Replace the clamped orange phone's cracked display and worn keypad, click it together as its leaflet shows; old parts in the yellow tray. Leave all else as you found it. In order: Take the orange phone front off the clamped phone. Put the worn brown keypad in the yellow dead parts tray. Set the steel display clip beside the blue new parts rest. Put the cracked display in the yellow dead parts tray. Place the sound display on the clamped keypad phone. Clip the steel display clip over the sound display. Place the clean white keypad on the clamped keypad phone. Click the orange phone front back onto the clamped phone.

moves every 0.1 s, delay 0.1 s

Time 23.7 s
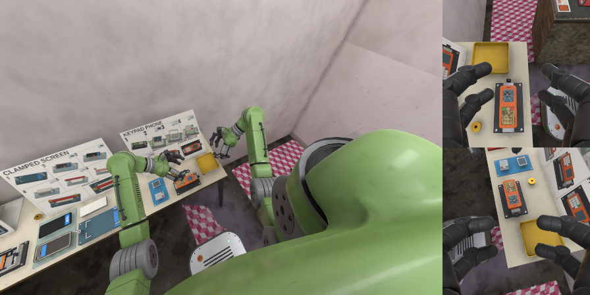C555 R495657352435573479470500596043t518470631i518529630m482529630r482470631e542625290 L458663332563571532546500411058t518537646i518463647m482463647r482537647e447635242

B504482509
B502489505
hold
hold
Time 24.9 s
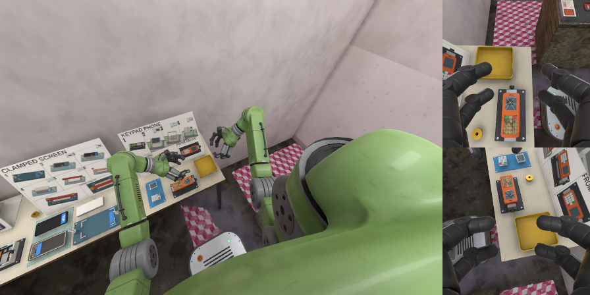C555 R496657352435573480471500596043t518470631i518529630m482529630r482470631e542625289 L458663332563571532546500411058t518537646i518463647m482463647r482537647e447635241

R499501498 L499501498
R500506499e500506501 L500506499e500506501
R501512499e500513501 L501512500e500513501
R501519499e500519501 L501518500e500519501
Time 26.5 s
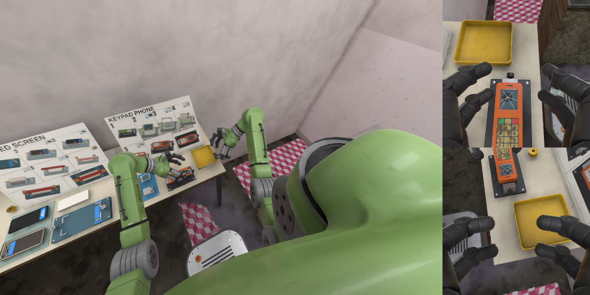C555 R496659352435573480471500596043t518470631i518529630m482529630r482470631e542627289 L458664332563571532546500411058t518537646i518463647m482463647r482537647e447637241

R500510499e500514502 L500510499e499514502
L500503499
hold
hold
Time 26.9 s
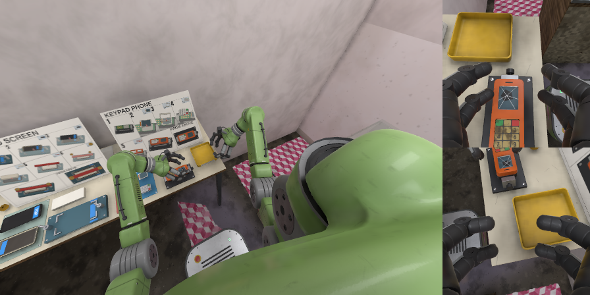C555 R496657352435573480471500596043t518470631i518529630m482529630r482470631e542626289 L458663332563571532546500411058t518537646i518463647m482463647r482537647e447635242

hold
hold
L491503499
L483507498499500501500
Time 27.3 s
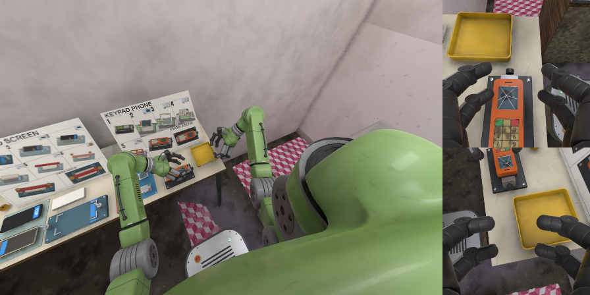C555 R496657352435573480471500596043t518470631i518529630m482529630r482470631e542626289 L457663332563571532546500411058t518537646i518463647m482463647r482537647e446635242

L482511498
L486513498500500501500
L492514499
R500499499 L498513499t500497500i500503500m500503500r500497500
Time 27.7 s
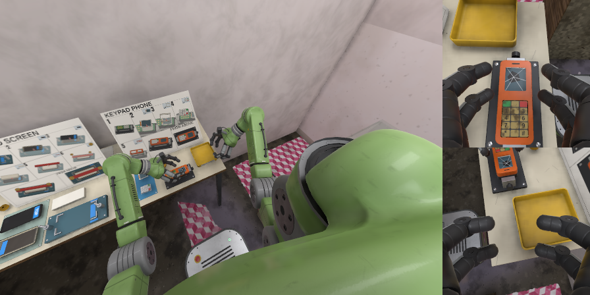C555 R496657352435573480471500596043t518470631i518529630m482529630r482470631e542626289 L451669332562572532546500411058t518537646i518463647m482463647r482537647e445636243

L500509499t500492500i500508500m500508500r500492500
Lt500488500i500512500m500512500r500488500
L500500499t500488500i500512500m500512500r500488500
Lt500494498i500510497m500510497r500489497
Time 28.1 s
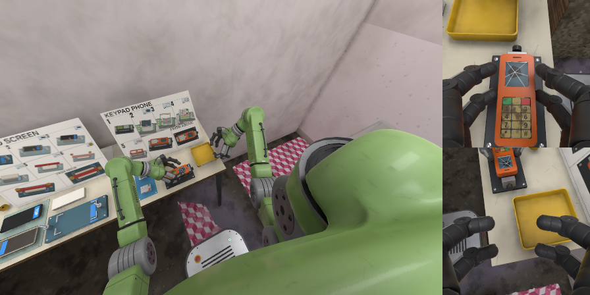C555 R496657352435573480470500596043t518470631i518529630m482529630r482470631e542626290 L451671332562572532546500411036t518525647i518474647m482470647r482531647e445637243

Lt500486494i500524491m500527490r500471490
Lt500476488i500536480m500543478r500456478
Lt500476488i500533481m500546475r500453475
Lt500488494i500516491m500544477r500455477
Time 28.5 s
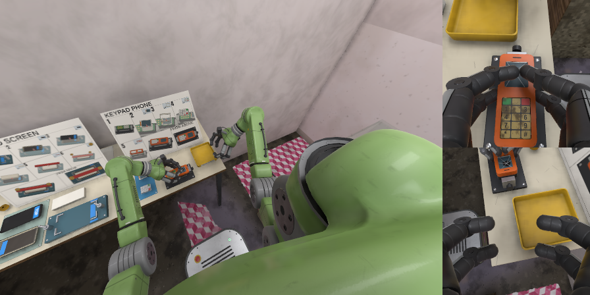C555 R496657352435573480471500596043t518470631i518529630m482529630r482470631e542626289 L451671332562572532546500411000t518509639i518498636m482472646r482529646e445637242

Lt500496499i500505500m500537484r500462484
Lt500503501i500496503m500528490r500471489
Lt500510504i500487506m500518495r500481495
Lt500516504i500479507m500508498r500491498
Lt500514504i500481506m500506499r500493499
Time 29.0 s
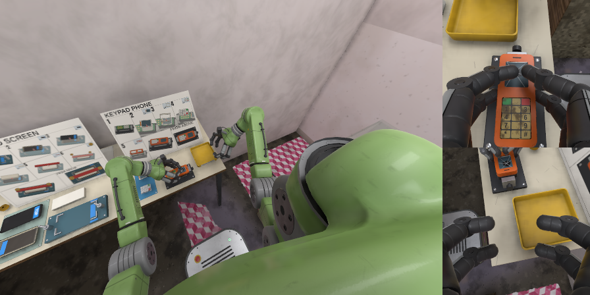C555 R496657352435573480471500596043t518470631i518529630m482529630r482470631e542626289 L451671332562572532546500411008t518516642i518491641m482471646r482530646e445637242

Lt500499499i500500499m500519494r500480494
Lt500482493i500523489m500535486r500464485
L500497499t500472487i500536479m500547475r500452475
L500494499t500480490i500528484r500452475
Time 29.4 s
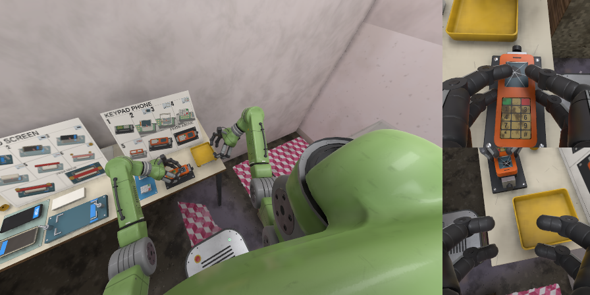C555 R496657352435573480471500596043t518470631i518529630m482529630r482470631e542626289 L451671332562572532546500411000t518509639i518498636m482472646r482529646e445637242

L500489499t500491496i500512494m500545477r500454477
L500487498t500498499i500503500m500537484r500462484
L500486498t500504502i500495503m500528490r500471490
L500485499t500510504i500487506m500519495r500481495
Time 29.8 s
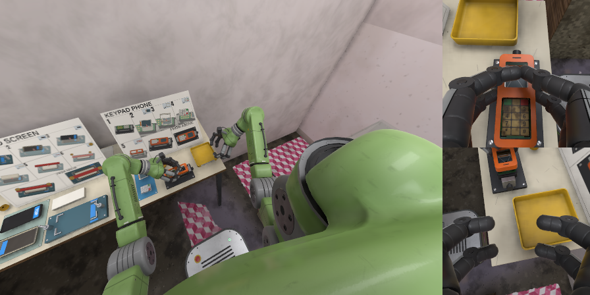C555 R496657352435573480470500596043t518470631i518529630m482529630r482470631e542626290 L451666332562572532546500411000t518511640i518498638m482472646r482529646e445635243

L500489499t500516505i500479507m500508498r500491498
L500495499t500511504i500484506m500510498r500489498
Lt500495498i500505497m500525492r500475492
Lt500478490i500528485m500541481r500459481
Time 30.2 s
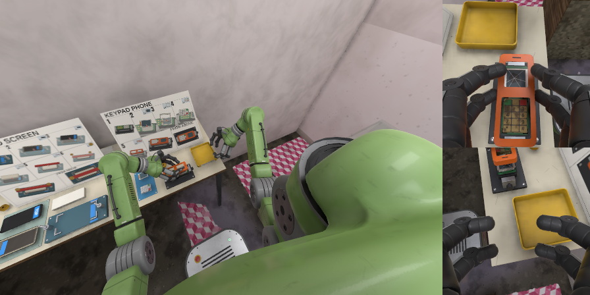C555 R496657352435573480470500596043t518470631i518529630m482529630r482470631e542626289 L451663331562572532546500411028t518524645i518480644m482470646r482530646e444634243

Lt500474487i500534480m500547475r500453475
Lt500485493i500521488m500546476
R498499498 L498499498t500492496i500512494m500544477r500455477
R490499494500499500500 L490497494t500500501i500501501m500534487r500466487
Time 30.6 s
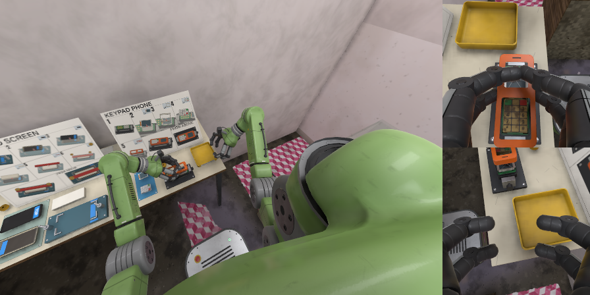C555 R496657352435573480471500596043t518470631i518529630m482529630r482470631e542626290 L451663331562572532546500411000t518509639i518499636m482472646r482529646e444634243

R480500490500498500500 L479495489t500512505i500484508m500514497r500485497
R468500484500497501500 L466492482t500519507i500474510m500503501r500497501
R458499480500496501500 L457491477500499500500i500476508m500503500
R453498478500495501500 L452492476499498500500m500504500
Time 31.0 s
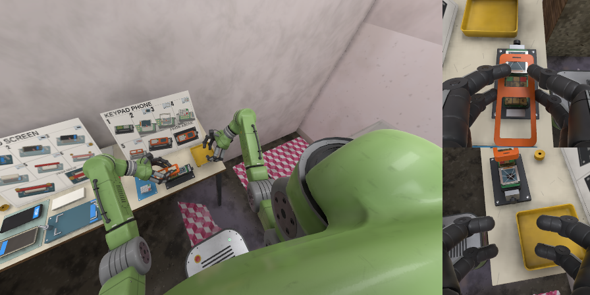C555 R482657346435573476466500594043t518470631i518529630m482529630r482470631e539627287 L437660324562572533546500411033t518526646i518477646m482470647r482531647e441632241

R452499477500495501500 L451493476499496500500t500502501i500495501m500505500r500494500
R453500477500496501500 L451494477500495500500m500506500r500493499e483494496
R453499478500496501500 L451496477500494501500t500499500m500507499e483495496
R453499478500495502500 L451497477499492501500r500492498e482494496
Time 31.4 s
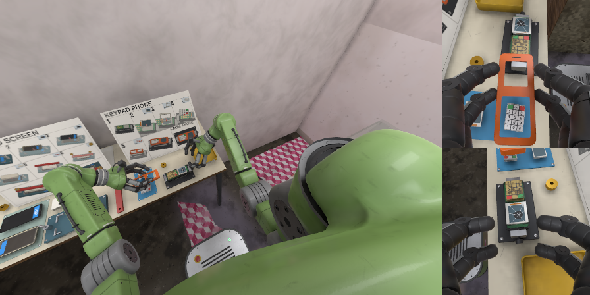C555 R462657336437572472460500591043t518470631i518529630m482529630r482470631e534628286 L416658315559572537553500415039t518528647i518472647m482470648r482530648e434628239

R454502478500496502500e492501502 L451498477499490500500t500499500i500501500m500508498e482494495
R456510479500497501500e493499499 L450500477500490500500m500509498r500491498e480496495
R461515481500498501500 L450500477500490501500m500510498
R472516487500499501500 L451499478500490501500r500490497
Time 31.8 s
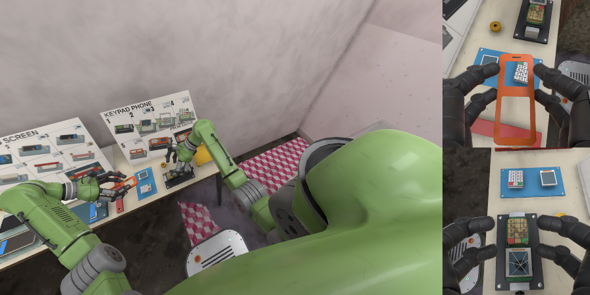C555 R445660328438571468455500589043t518470631i518529630m482529630r482470631e529628286 L397658306554571544563500423038t518527647i518473647m482470647r482530647e428626237

R484512493 L456499480499490501500m500511498
R494506497 L467499485499492501500m500512497r500489497
L480499490500495501500
L492499495m500513497r500488497
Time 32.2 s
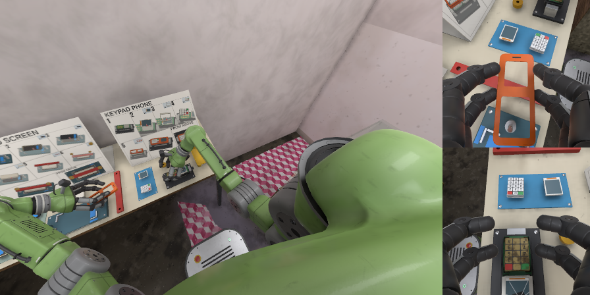C555 R439664325437571468454500589043t518470631i518529630m482529630r482470631e527629286 L380658298548572550572500431038t518527647i518473647m482470647r482529647e420624235

hold
R502500500 Lm500514497r500487497
L501499500m500514496
Re498507503 Lm500515496r500486497
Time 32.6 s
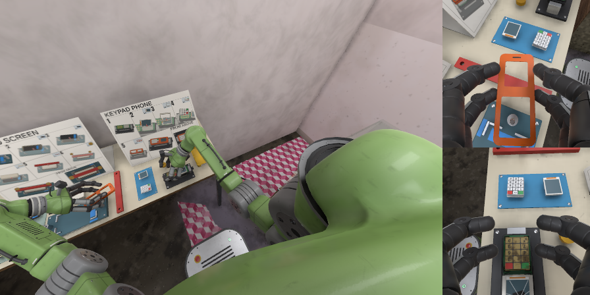C555 R439664325437571468455500589043t518470631i518529630m482529630r482470631e527630286 L378658298547572551573500432038t518527647i518473647m482470647r482529647e418624235

hold
L502499500m500516496r500485496
L503498500r500484496
Lm500517496
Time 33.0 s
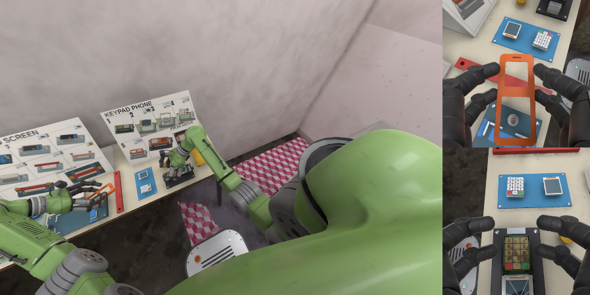C555 R439664325437571468455500589043t518470631i518529630m482529630r482470631e527631286 L378658298547572551573500432038t518527647i518473647m482471647r482530647e419624235

Lm500517495r500483496
Lm500518495
Lr500482495
R501503500 Lm500518495r500481495
R502508500e499506501 Lm500519495e499499501
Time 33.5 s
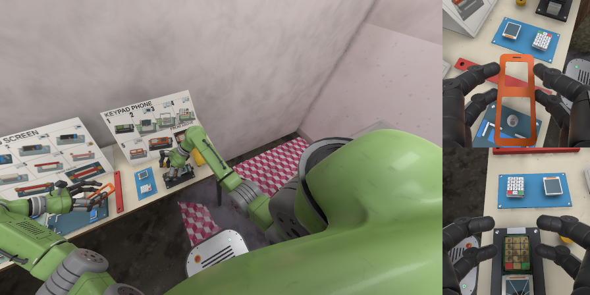C555 R439665325437571468455500589043t518470631i518529630m482529630r482470631e527631286 L378657298547572551573500432038t518527647i518473647m482471647r482530647e419624235

R502511500500499500500 Lr500480495
R502511500t500502500i500499500m500499500r500501500 Lm500520495
R502508499t500506500i500495500m500495500r500505500 Lm500520494r500479494
R501504499 Lm500521494
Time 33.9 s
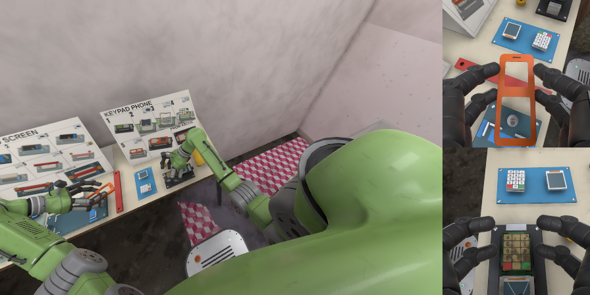C555 R439669325438571467454500589039t518473631i518528630m482528630r482471631e527632286 L378657298547572551573500432038t518527647i518473647m482471647r482529647e419623235

Ri500495500m500495500r500505500 L501499499r500478494
Rt500502500i500495500m500495500r500505500 Lm500522494
Ri500495500m500495500r500505500 Lr500477494
Rt500502500 Lm500522493r500477493
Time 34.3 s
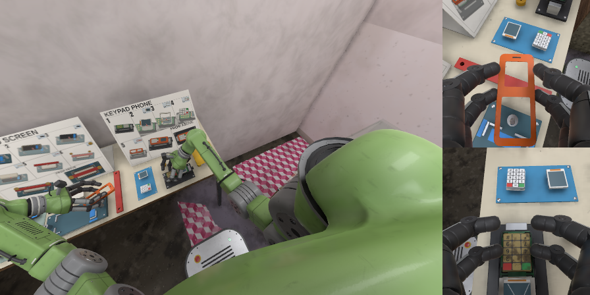C555 R439669325438571468454500589029t518477631i518522630m482522630r482478630e527632286 L378657298547572551573500432038t518527647i518473647m482471647r482529647e419623235

Rt500503500 Lm500523493
Rt500501499i500497499m500496498r500504498 Lr500476493
Rt500504497i500491496m500489495r500511495 Lm500524493
Rt500508495i500485492m500483491r500517491 Lr500475493
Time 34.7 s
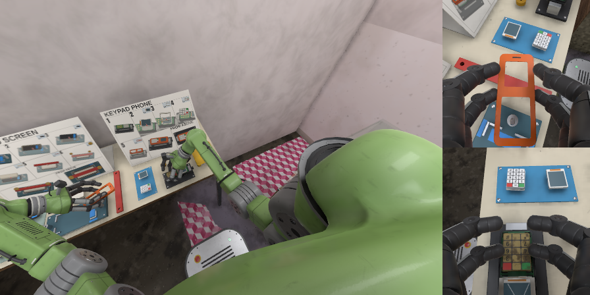C555 R439669325438571468454500589024t518479630i518519630m482521631r482478631e527632286 L378657298547572551573500432038t518527647i518473647m482471647r482529647e419623235

Rt500506497i500489494m500484492r500516492 Lm500525492r500475492
Rt500498503i500508504m500499500r500502500 Lr500474492
Rt500495504m500498500 Lm500526492
R502499499r500503500
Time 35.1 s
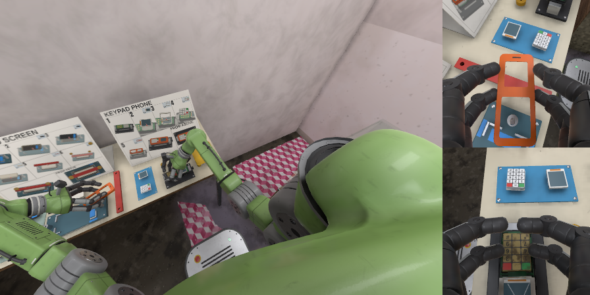C555 R439669325438571468454500589017t518482630i518515629m482521631r482478631e527632286 L378657298547572551573500432038t518527647i518473647m482471647r482529647e419623235

Lr500473492
R502499500r500503499 Lm500527491r500473491
Rm500497499r500503499
Rr500504498 Lm500528491r500472491
R501497499
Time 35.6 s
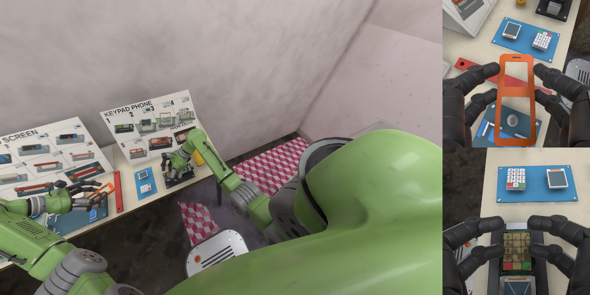C555 R439669325438571468454500589024t518480630i518520630m482522631r482479631e527632286 L378657298547572551573500432038t518527647i518473647m482471647r482529647e419623235

R502491499m500496498 Lr500471490
R504486502 Lm500529490
R509485509m500495498r500505498
R517489518 Lm500530490r500470490
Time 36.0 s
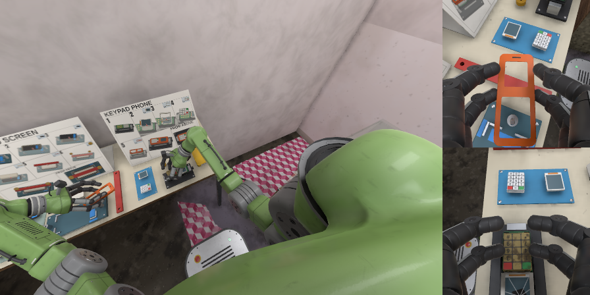C555 R441664327437571468454500589024t518480630i518520630m482522631r482479631e527631287 L378657298547572551573500432038t518527647i518473647m482471647r482529647e419623235

R527494530
R535498539m500494497 Lm500531489r500470489
R537499542r500506497 Lr500469489
R537501542
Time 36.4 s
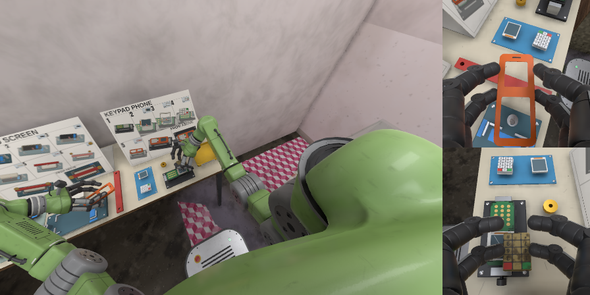C555 R452663340437571467454500589024t518480630i518520630m482522631r482479631e528628292 L378657298547572551573500432038t518527647i518473647m482471647r482529647e419623235

R536507540m500493497 Lm500532489
R533512535 Lr500468488
R524515526r500507497 Lm500532488
R514513515 Lm500533488
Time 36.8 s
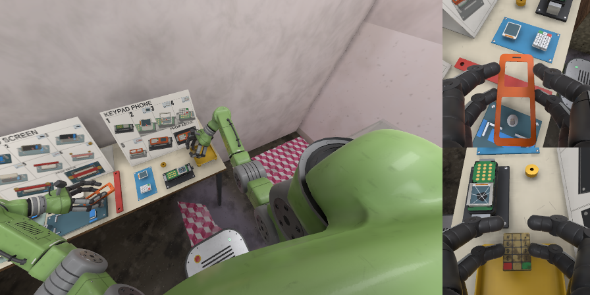C555 R467668358437570467453500589024t518480630i518520630m482522631r482479631e531625305 L378657298547572551573500432038t518527647i518473647m482471647r482529647e419623235

R506507506m500492497 Lr500467488
Rr500507496
Rm500492496r500508496 Lm500534487r500467487
R501499498500500500500m500491496 Lr500466487
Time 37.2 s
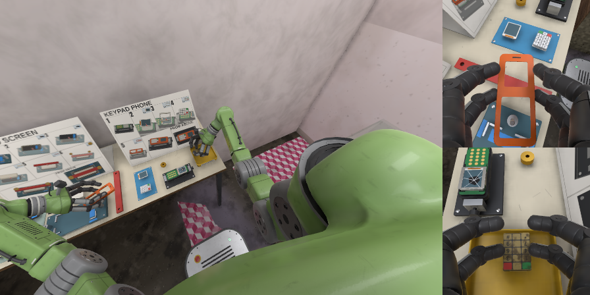C555 R468670360437571467454500589024t518480630i518520630m482522631r482479631e531625307 L378657298547572551573500432038t518527647i518473647m482471647r482529647e419623235

hold
Lm500535487
R501502500m500490496r500509496 Lr500465486
R500509500 Lm500535486
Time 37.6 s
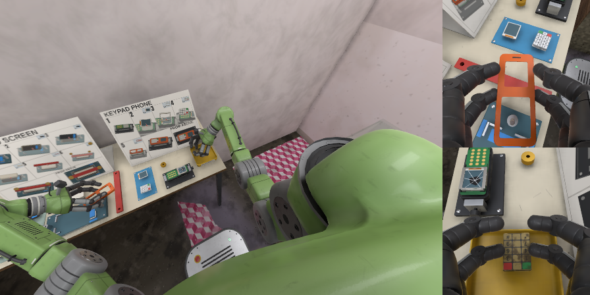C555 R468670360437571467454500589024t518480630i518520630m482522631r482479631e531625307 L378657298547572551573500432038t518527647i518473647m482471647r482529647e419623235

R500516500500501500500m500490495 Lm500536486
R500518500
R501516500t500495500i500505500m500494495r500505496 Lr500464485
R501509499t500490501i500510500m500500496r500499497 Lm500537485
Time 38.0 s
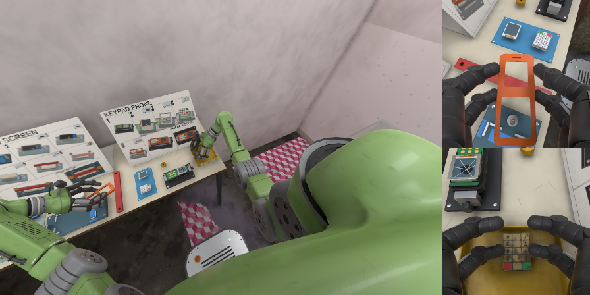C555 R468677360437571467454500589025t518479631i518521631m482521631r482478631e531627307 L378657298547572551573500432038t518527647i518473647m482471647r482529647e419623235

Rm500502497r500498497 Lr500463485
R501500499t500495500m500503498r500497498
Ri500502500m500505501r500495500 Lr500463484
Rm500506502r500495502 Lm500538485
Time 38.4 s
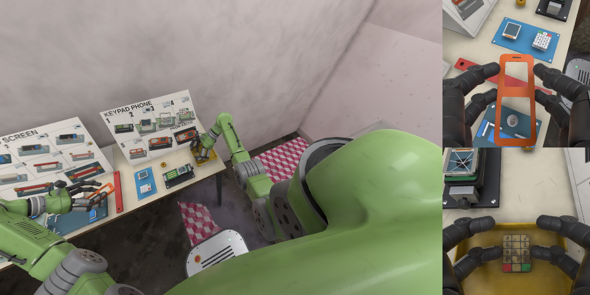C555 R468678360437571468454500589043t518471631i518529631m482524628r482475628e531627307 L378657298547572551573500432038t518527647i518473647m482471647r482529647e419623235

Rm500505503r500496502 Lr500462484
Rm500505503r500497502 Lm500538484
Rm500504502
hold
hold
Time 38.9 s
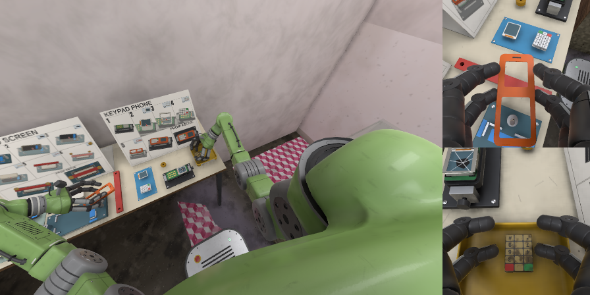C555 R468678360437571468454500589043t518470631i518529631m482530631r482471631e531627307 L378657298547572551573500432038t518527647i518473647m482471647r482529647e419623235

hold
R501492499
R500483499
R499477496m500500499
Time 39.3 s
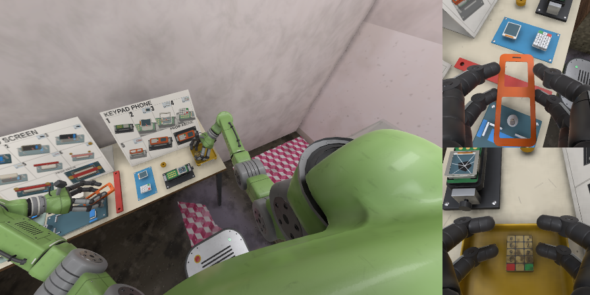C555 R468675360437571468454500589043t518470631i518529631m482531631r482471631e531626306 L378657298547572551573500432038t518527647i518473647m482471647r482529647e419623235

R497474492t500498500i500502500m500501499r500497500
R492475484t500497500i500503500m500502500e498500490 Le499499501
R485478476i500503501r500497501
R480486467e497500491 Le499504501
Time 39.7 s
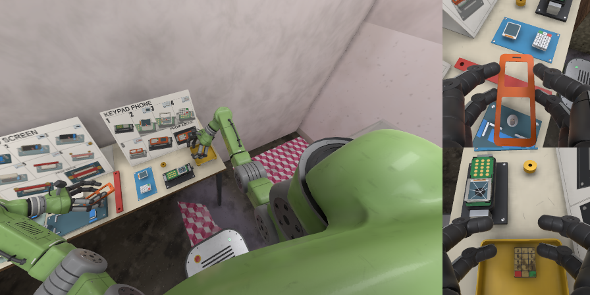C555 R464665354437571468455500589048t518468631i518532631m482532631r482468631e530626301 L378657298547572551573500432038t518527647i518473647m482471647r482529647e419622235

R476494460500499500500
R476499458
R478499460500500500500
R483499470
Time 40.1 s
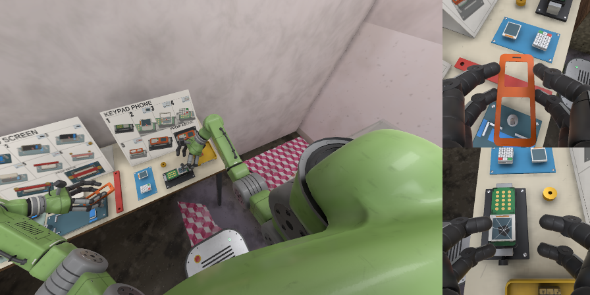C555 R455663339438572468454500589049t518468631i518533632m482532631r482467632e530628292 L378657298547572551573500432038t518527647i518473647m482471647r482529647e419623235

R489500480
R495499490
hold
hold
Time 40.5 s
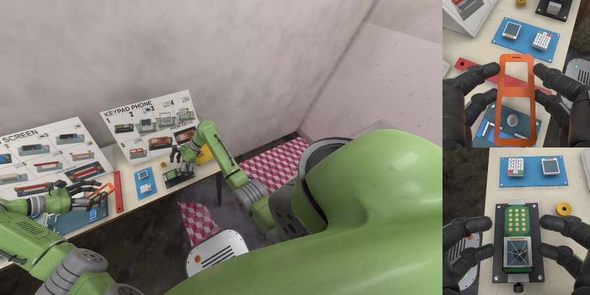C555 R451663331438572468454500589049t518468631i518533632m482532631r482467632e530629286 L378657298547572551573500432038t518527647i518473647m482471647r482529647e419623235

hold
R501507500
R500515500
R501516500
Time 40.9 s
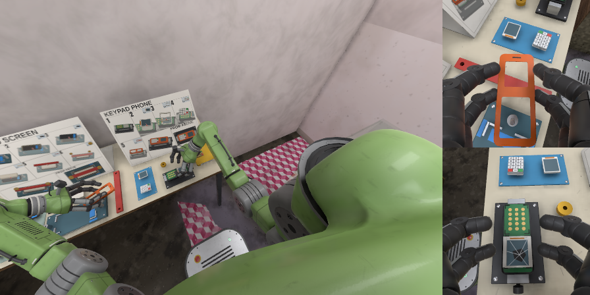C555 R450666331438572468454500589049t518468631i518533632m482533631r482467632e530630287 L378657298547572551573500432038t518527647i518473647m482471647r482529647e419623235

R501514500t500503500i500497499m500497500r500503499
R501508500t500508500i500492499m500491500r500508499
R501503500t500501501i500498500m500498500r500502500
Rt500507497i500490496m500489496r500511496
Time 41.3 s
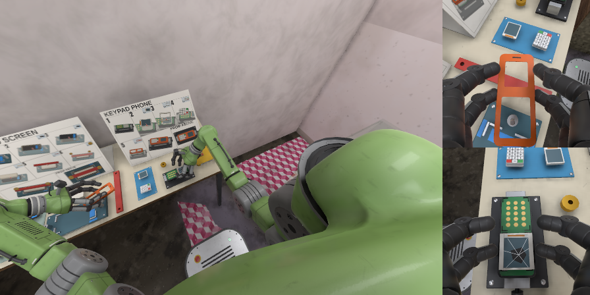C555 R450670331438571468454500589040t518472631i518528631m482528631r482472631e530631286 L378657298547572551573500432038t518527647i518473647m482471647r482529647e419623235

R501500499500500499500t500514494i500479490m500480490r500521490
Rt500521489i500470482m500471482r500530482
Rt500516492i500477486m500470482r500530482
Rt500507497i500490496m500471482
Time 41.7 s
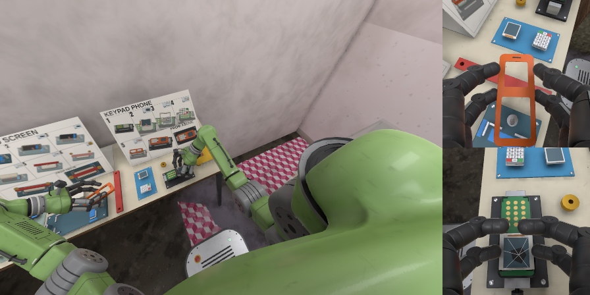C555 R450670331439572468454500589000t518490622i518503618m482525629r482474630e530631287 L378657298547572551573500432038t518527647i518473647m482471647r482529647e419623235

Rt500500502i500501505m500474485r500527485
Rt500496504i500505507m500479490r500522490
Rt500489507i500517510m500495501r500506501
R502499500
R501498500i500512505m500494501r500507501
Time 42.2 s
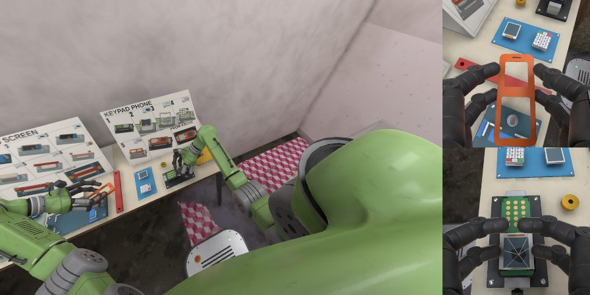C555 R450670332439572468454500589014t518483629i518513627m482525630r482474631e530631287 L378657298547572551573500432038t518527647i518473647m482471647r482529647e418623235

R500498499m500493500r500508500
R500497499m500492499r500509499
R500497499r500509498
R500497499m500491497r500510496
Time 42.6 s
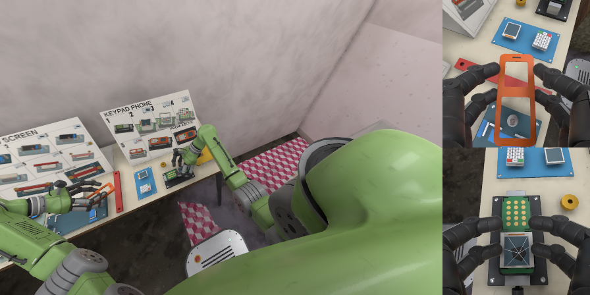C555 R451670331439572468454501589026t518479631i518521630m482525633r482475633e530631286 L378657298547572551573500432038t518527647i518473647m482471647r482529647e418623235

Rm500490497
R500497499m500490496r500511495
R500497499m500489495r500511494
R500497500m500488495r500512494
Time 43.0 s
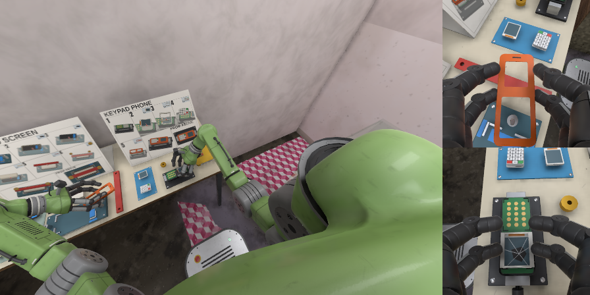C555 R451669331439572468454501589026t518479631i518521630m482525633r482475633e530631286 L378657298547572551573500432038t518527647i518473647m482471647r482529647e418623235

Rm500488494r500512493
Rm500487494r500513493
R501498499m500486493r500514493
Rm500485492r500514493
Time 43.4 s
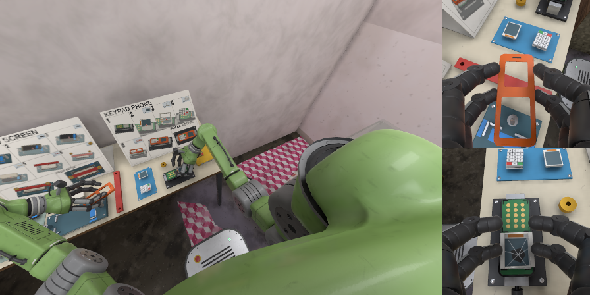C555 R450668331439572468454501589026t518479631i518521630m482525633r482475632e530630287 L378657298547572551573500432038t518527647i518473647m482471647r482529647e419623235

Rr500515492
Rm500484491
Rr500516492
Rt500497500i500503500m500486491r500514492
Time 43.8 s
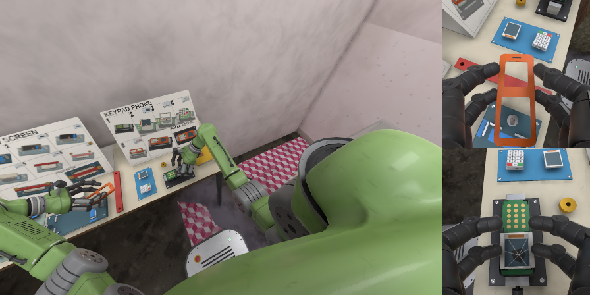C555 R450668331439572468454501589026t518479631i518521630m482525632r482475632e530630287 L378657298547572551573500432038t518527647i518473647m482471647r482529647e419623235

R498495498m500486491
R492492495r500514491
R478494488m500485492
R465497482m500485492
